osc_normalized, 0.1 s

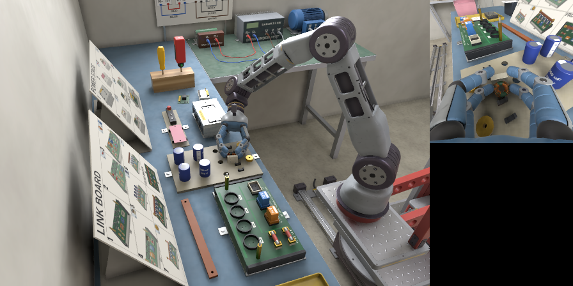R 745 -181 29, 37 82 -44, 91 -41 -1, 20, tips 18 -19 145, 18 17 145, -18 22 146, -18 -22 146. Base. Camera 1037 591 715, -23 -75 -62, -96 29 0

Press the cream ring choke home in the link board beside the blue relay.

[0.001, 0.005, 0.032, -0.002, -0.014, 0.014, 1.00, 0.000, 0.037, -0.019, 0.000, -0.046, -0.027, 0.000, -0.048, -0.027, 0.000, 0.049, -0.028, 0.000, 0.000, 0.000]
